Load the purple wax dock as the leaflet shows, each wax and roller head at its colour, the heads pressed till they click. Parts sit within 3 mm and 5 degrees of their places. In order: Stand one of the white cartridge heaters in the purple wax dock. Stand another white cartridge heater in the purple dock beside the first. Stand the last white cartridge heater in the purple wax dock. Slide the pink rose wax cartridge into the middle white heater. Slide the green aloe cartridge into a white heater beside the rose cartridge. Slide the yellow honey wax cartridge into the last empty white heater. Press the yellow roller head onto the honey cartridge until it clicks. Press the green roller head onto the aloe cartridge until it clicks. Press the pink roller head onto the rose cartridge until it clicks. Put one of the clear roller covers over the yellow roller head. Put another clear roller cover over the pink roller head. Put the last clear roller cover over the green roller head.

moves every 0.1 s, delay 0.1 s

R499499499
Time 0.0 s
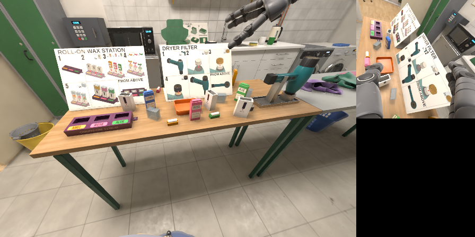C540 R559508402425556535516464592152t500408677i515590678m485590678e671525299 E515539

R498497499
R498493499e501496500
R498487499e501490499
R498481499e501485499
R499478499e500482500
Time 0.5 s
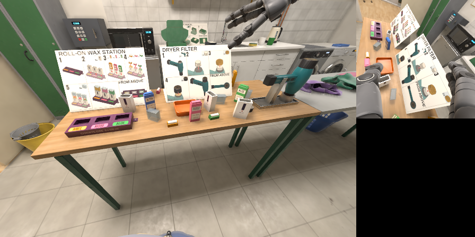C540 R559508402424556535516464592152t500408677i515590678m485590678e671524299 E515539

R499472499e500478500
R498474499e500478500
R498476499e501480500
R499477499e501480499
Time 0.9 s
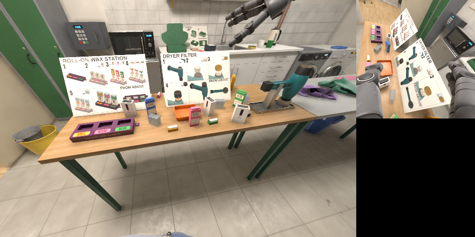C540 R558506402424556535516464592152t500408677i515590678m485590678e670523299 E515539

R499478499e501481499
R499479499e501482499
R498480500e501483500
R498479499e501482500
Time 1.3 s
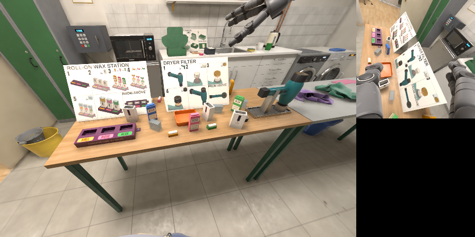C540 R559506402424556535516464592152t500408677i515590678m485590678e670523299 E515539

R498477499e501481500
R499476499e501480499
R499478499e501481499
R498479499e501482499
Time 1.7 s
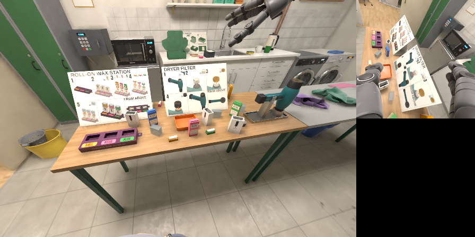C540 R559506402424556535516464592152t500408677i515590678m485590678e670523299 E515539

R498479499e501483500
R498478499e501481500
R499477499e501480499
R499479499e501482499
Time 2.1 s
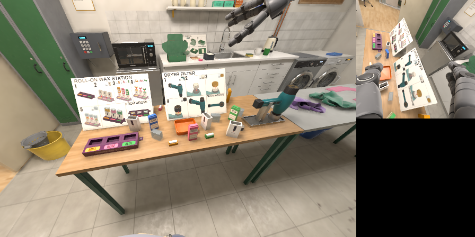C540 R558507402424556535516464592152t500408677i515590678m485590678e670523299 E515539

R498480499e501484499
R498481499e501484500
R498483499e503485499
R498487499e503488498
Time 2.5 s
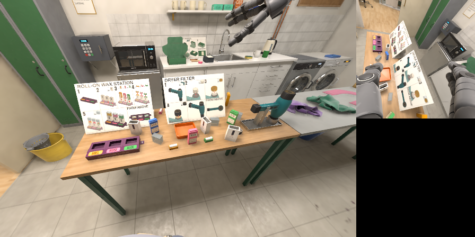C540 R558507402424556535516464592152t500408677i515590678m485590678e670523299 E515539

hold
hold
hold
hold
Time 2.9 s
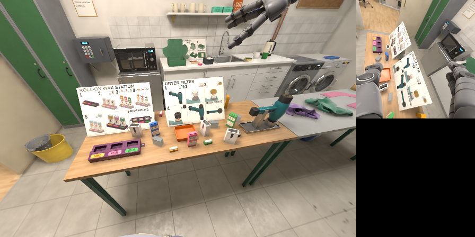C540 R558508402424556535516464592152t500408677i515590678m485590678e670525299 E515539

hold
B500500502
B499503511
B498507526
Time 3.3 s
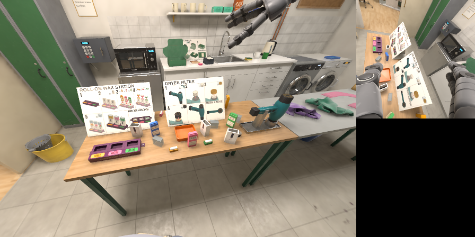C540 R558508402424555535516464592152t500408677i515590678m485590678e670525299 E515539

B497511542
B496514556
B495516565
B494517570
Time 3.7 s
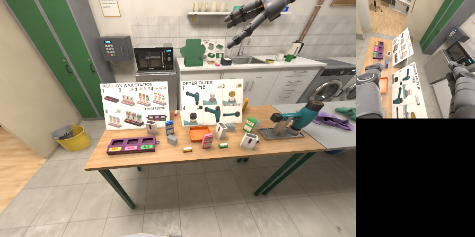C540 R558508402424556535516464592152t500408677i515590678m485590678e670525299 E515539

B494518570
B494517566
B495515558
B497511545
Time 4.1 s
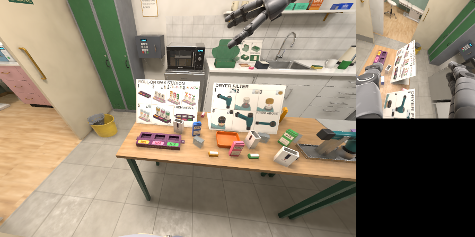C540 R558508402425556535516464592152t500408677i515590678m485590678e671525298 E515539

B498507528
B499503512
hold
hold
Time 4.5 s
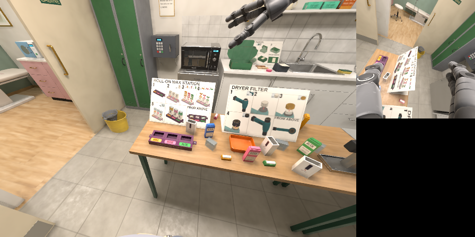C540 R559508402425556535516464592152t500408677i515590678m485590678e671525298 E515539

hold
hold
hold
hold
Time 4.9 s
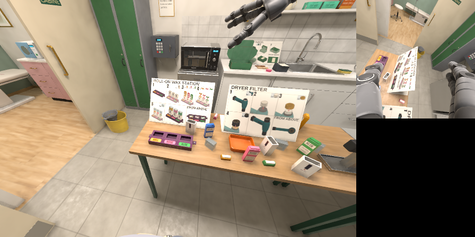C540 R558508402424556535516464592152t500408677i515590678m485590678e670525299 E515539

hold
E490500
E466500
E436500
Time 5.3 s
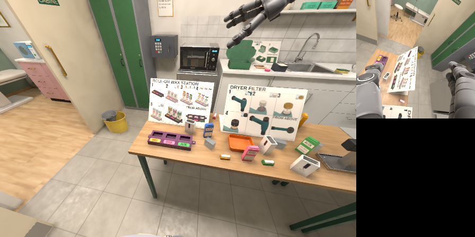C540 R552508404423556532513464593152t500408677i515590678m485590678e668525305 E513539

E416500
R498499499 E417500
E440500
hold
